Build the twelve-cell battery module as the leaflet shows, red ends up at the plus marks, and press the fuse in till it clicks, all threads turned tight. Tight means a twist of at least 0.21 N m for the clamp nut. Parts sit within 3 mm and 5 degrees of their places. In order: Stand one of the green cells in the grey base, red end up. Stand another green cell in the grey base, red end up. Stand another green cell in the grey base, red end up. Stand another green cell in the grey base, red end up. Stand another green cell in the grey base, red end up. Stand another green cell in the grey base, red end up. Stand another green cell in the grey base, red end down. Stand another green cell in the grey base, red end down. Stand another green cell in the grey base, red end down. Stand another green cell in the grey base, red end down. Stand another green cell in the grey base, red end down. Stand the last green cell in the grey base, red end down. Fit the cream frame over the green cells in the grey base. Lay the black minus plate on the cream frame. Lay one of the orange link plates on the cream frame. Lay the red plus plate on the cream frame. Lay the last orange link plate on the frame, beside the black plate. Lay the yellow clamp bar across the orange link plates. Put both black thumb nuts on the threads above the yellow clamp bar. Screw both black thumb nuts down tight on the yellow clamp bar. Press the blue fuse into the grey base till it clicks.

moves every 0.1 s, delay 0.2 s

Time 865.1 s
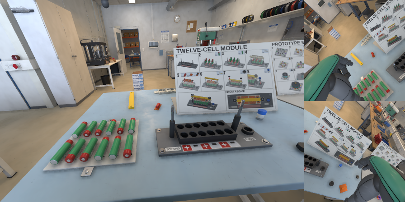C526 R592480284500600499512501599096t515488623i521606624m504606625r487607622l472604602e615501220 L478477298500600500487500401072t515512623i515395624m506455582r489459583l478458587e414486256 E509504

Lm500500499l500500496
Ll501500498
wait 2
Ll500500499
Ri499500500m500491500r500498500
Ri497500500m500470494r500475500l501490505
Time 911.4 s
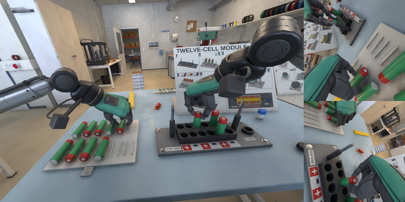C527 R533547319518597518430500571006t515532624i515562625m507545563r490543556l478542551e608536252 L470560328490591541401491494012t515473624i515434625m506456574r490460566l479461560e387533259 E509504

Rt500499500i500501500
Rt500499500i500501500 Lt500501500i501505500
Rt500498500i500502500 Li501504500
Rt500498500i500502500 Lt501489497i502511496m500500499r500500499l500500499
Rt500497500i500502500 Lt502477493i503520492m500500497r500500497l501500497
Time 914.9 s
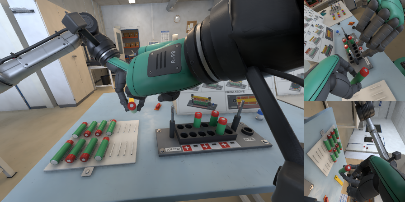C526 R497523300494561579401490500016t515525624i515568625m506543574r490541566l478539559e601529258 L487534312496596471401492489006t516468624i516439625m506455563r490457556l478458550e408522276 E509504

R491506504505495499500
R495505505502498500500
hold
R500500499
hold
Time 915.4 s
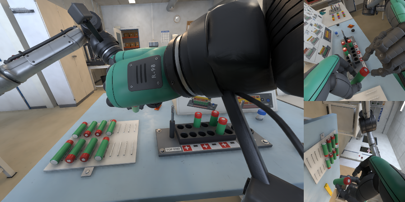C526 R490523299485551585401493486016t515525624i515568625m506543574r490541566l478539559e598531260 L488532311496593464401492489006t516468624i516439625m506455563r490457556l478458550e410522277 E509504

R500500501
R499504505501500500500
R498508508502499500500
R497509509
R498508508
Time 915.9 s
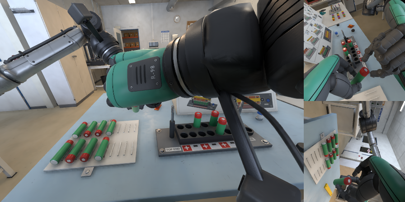C526 R490524300485551585401493486016t515525624i515568625m506543574r490541566l478539559e598532260 L488532311497593464401492489006t516468624i516439625m506455563r490457556l478458550e410522277 E509504

R499504505
hold
hold
R500500499t500503500i500499500
Rt500505500i500497500
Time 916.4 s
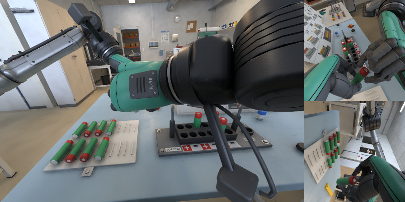C526 R489527303484550585401493485016t515525624i515568625m506543574r490541566l478539559e598534260 L488532311497593464401492489006t516468624i516439625m506455563r490457556l478458550e410522277 E509504

hold
Rt500504500i500497500
Rt500504500i500497500
Ri500497500
Rt500499500i500496500
Rt500504499i500497499
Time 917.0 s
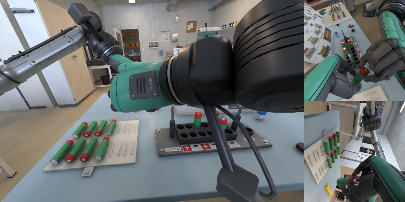C526 R489527303484550585401493485008t515531624i515565625m506543574r490541566l478539559e598534260 L488532311497593464401492489006t516468624i516439625m506455563r490457556l478458550e410522277 E509504

Rt501511497i501491497m500500498r500500498l501500498
Rt502518494i502486495m500500497r500500497
Ri502486495l501500497
Ri502485496m500500497r500500497
Ri502485495m500500497r500500497l500500498
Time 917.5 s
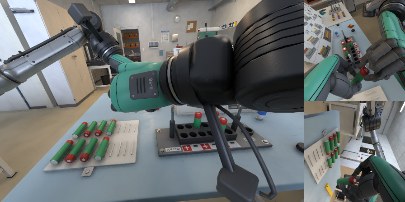C526 R489527303484550585401493485006t515533624i515563625m506544572r490541564l479540558e598534260 L488532311497593464401492489006t517468624i516439625m506455563r490457556l478458550e410522277 E509504

Rm500500497l500500498
Rm500500497r500500497l500500498
L501500499t502479493i502520492
Rt501516495m500500497r500501497l500501498 Lt501493498i501507498
Lt500501500i501499500
Rm500500497l500501498 Li501499500
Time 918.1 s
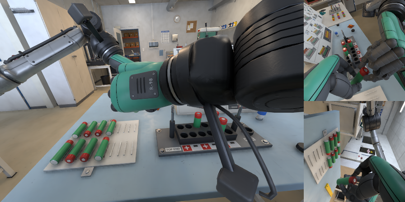C526 R489527303484550585401493485006t515532624i515563625m506544567r490540559l479540554e598534260 L488532310497593464401492489007t516469624i515439625m506455563r490457556l478458550e410522277 E509504

Rm500501498r499501498 Lt500501500i500498500
Lt500501500i500498500
Lt500505500i500494500m500500502r500501501l500501501
Rm500501499r500502499l500501499 Lt499508500i499493500m500501505r500501502l500501503
Lt499506500m500502507r500502506l501502506
Lt499502500m500501508r500501504
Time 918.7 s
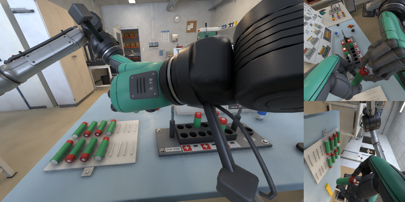C526 R489527303484550585401493485006t515533624i515563625m506545563r490542556l478541552e598534260 L488532310497593464401492489013t516472624i516435626m506455563r490457556l478459551e410522277 E509504

R501499499 L499498500r500501506
R505499496498503501500 L495492502502500500500m500500502r500501505l500500502
R510499492495506502500 L490489502504501500500t500498500i500501500m500500502l500500503
R517498489492509502500 L480503494509502501500t500494499i500506499m500500501e480500488
R521498487490511502500 L470521486512503501500t500497500i500503500m500500502r500500501e463510478
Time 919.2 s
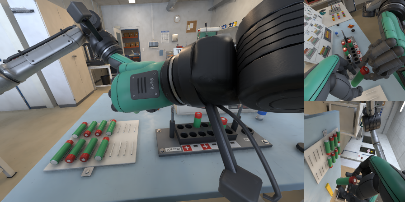C526 R490527302485551585401493487007t515533624i515563625m506545562r490543555l478542551e599534260 L488531311496594465401492489020t515477624i515429626m506456573r490459564l478461557e410522277 E509504

R522499488489513503500e509490491 L464530482514503501500t500495499i500505499m500500501e457516471
R522499491488513503500 L464532482514503501500t501489498i501510498m500500497r500500497l501500498e458517466
R523498494488513503500 L466532481513503502500t500499500i500502500m499500500r500501500l501500500
R524499497488513502500 L469531483512503502500t500495499i500506499m500500498r500500499l501500499
R523499501488513502500 L478526488509502501500t499506501i499495501m500500502r500500502l500500502
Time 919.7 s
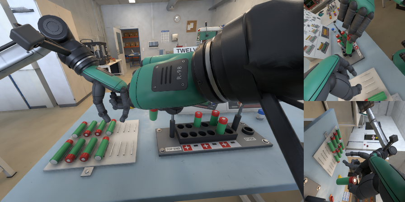C526 R501527297499565576401487509007t515533624i515563625m506545562r490543555l478542551e604530256 L472541305494599487401492492009t515470624i516436625m507457573r490460565l478461559e392527264 E509504

R523498503488513503500 L488520494505501500500
R523498504488513503500 L496512498
R523499506488513503500
R523499508488513503500
R523499510488513502500
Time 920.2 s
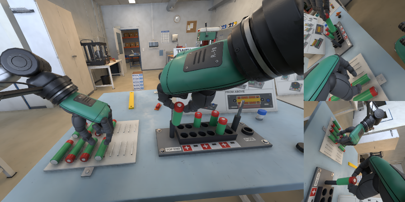C526 R514527297511581558407487535007t515533624i515563625m506545562r490543555l478542551e607528252 L462554300492600501401492494012t515472624i515434625m506457574r490460566l479461560e382532251 E509504

R523499513488513502500
R522499516488513503500
R522499519489513503500
R520499519490512502500
R516499516492509501500
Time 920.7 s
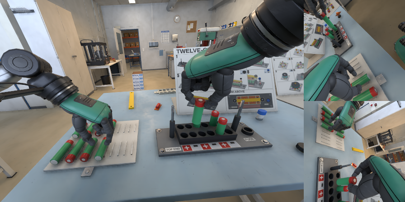C526 R527528302518592534419494559007t515533624i515563625m506545562r490543555l478542551e608528251 L462554300492600501401492494012t515473624i515434625m506457574r490460566l479461560e382532251 E509504

R510499512494506501500
R505499506
R502499502500501500500
hold
hold
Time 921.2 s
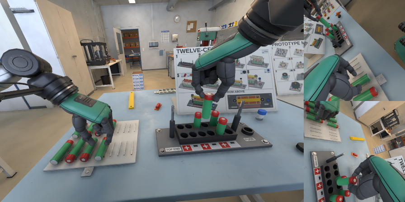C526 R534528309519596518429501570007t515533624i515563625m506545562r490543555l478542551e606527252 L462554300492600501401492494012t515473624i515434625m506457574r490460566l479461560e382532251 E509504

R499509499500501501500e504501496 L499504500500501501500
R499519499499501502500 L499509500
R500526499 L500511499
R500527499 L500510500
R500523499 L500509500
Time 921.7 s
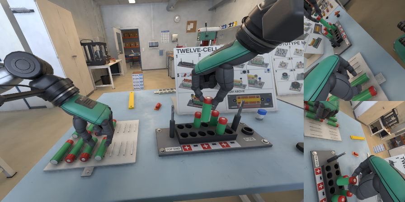C526 R534532309518597518430500571007t515533624i515563625m506545562r490543555l478542551e608528251 L462556300491600501401491495012t515473624i515434625m506457574r490460566l479461560e382533251 E509504

R500517499 L500508499
R500512500 L500505499
R500511500
R500511500
R500511500
